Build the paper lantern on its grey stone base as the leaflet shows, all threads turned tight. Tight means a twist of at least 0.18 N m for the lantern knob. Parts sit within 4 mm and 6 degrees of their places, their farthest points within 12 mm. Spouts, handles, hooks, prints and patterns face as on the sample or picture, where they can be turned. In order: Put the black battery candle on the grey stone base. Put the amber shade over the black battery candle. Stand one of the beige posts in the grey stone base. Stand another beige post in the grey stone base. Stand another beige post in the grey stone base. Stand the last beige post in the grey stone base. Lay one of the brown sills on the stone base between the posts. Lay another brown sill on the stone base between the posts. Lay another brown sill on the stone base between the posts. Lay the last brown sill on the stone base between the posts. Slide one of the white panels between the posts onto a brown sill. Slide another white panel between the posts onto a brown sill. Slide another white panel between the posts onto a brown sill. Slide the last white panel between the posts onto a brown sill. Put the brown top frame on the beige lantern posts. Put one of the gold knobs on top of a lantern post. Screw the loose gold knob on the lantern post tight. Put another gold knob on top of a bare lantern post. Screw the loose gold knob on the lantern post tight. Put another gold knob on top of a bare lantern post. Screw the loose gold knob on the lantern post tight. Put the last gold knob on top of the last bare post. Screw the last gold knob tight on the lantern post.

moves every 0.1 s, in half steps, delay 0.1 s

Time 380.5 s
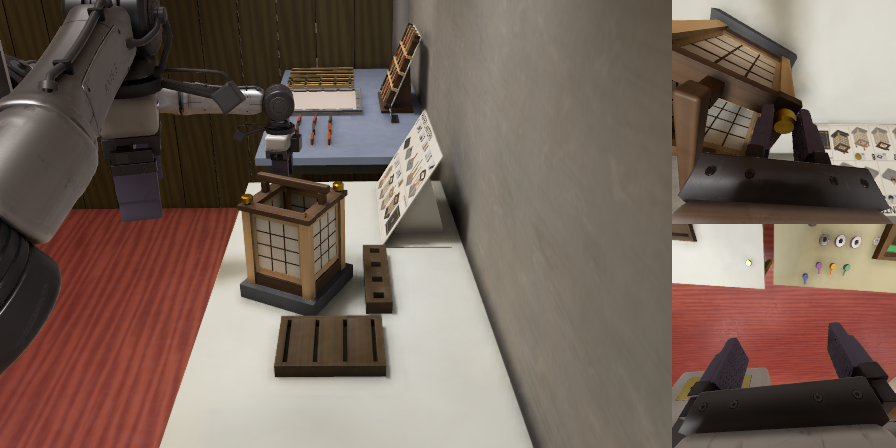C527 R451574403500600500524500403094e446552325 L467654611501600500529500596025e387599594

L500502500499624501500
L499502499500624500500
L499502499500626500500
L500502500499626501500
L500502500500626500500
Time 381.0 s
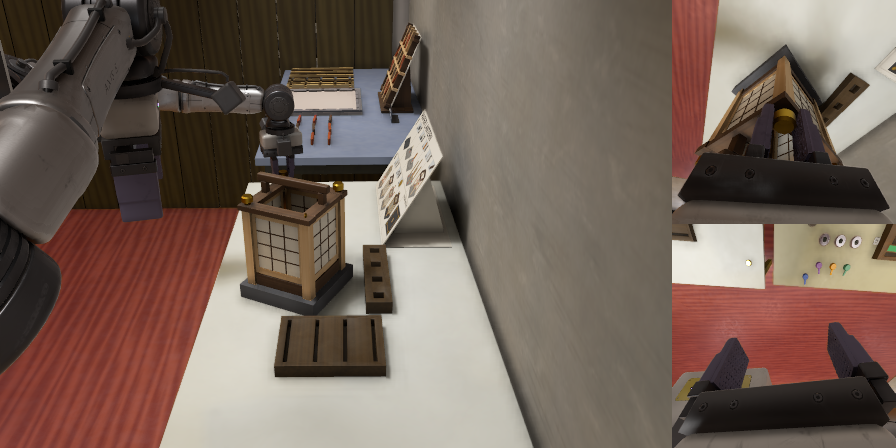C527 R451574403500600500524500403094e446552325 L467654611500600500599500516025e387597594

L500502500500626500500
L500502500500616500500
L500502500500576500500e501492501
hold
hold
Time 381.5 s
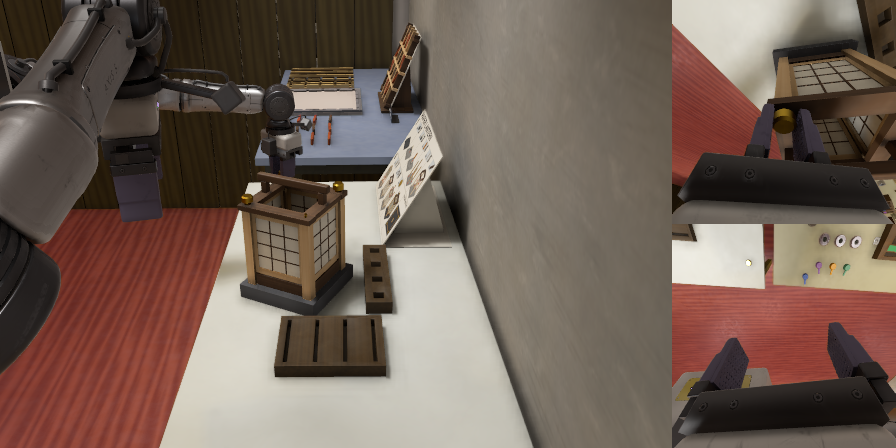C527 R451574403500600500524500403094e446552325 L467654611500600499568500427025e388596594

hold
L500502500501500501510
hold
hold
hold
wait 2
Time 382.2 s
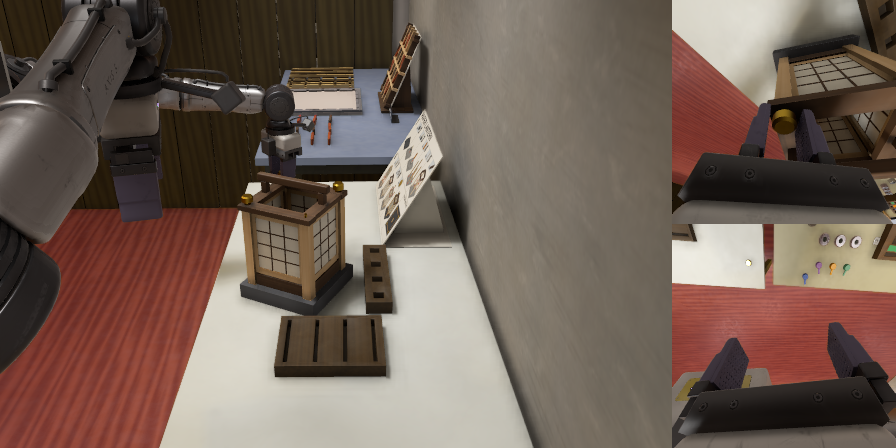C527 R451574403500600500524500403094e446552325 L467654611499600500566500425036e388596595

L501498499500476500500
L501498499500432500500
L500500500500398500500
L500500500500386500500
L500500500500384500500
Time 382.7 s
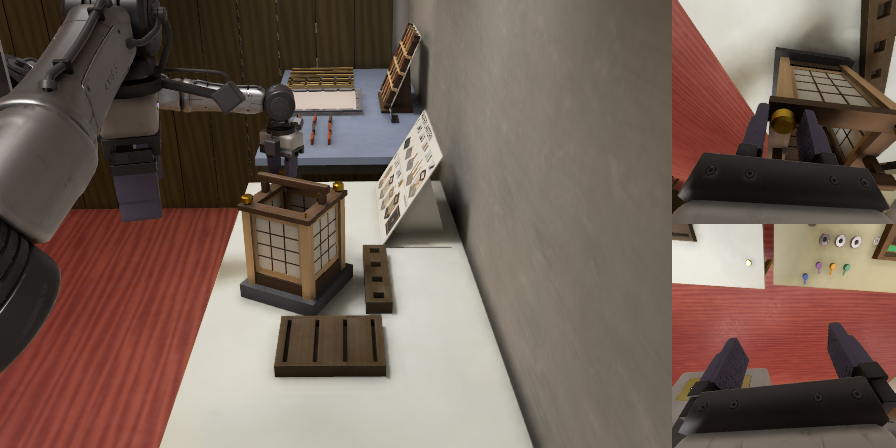C527 R451574403500600500524500403094e446552325 L467654610499600500591500458035e388596594

L500500500500384500500
L500500500500384500500
L500500500500386500500e499498501
L500500500500386500500
L499500501500384500500
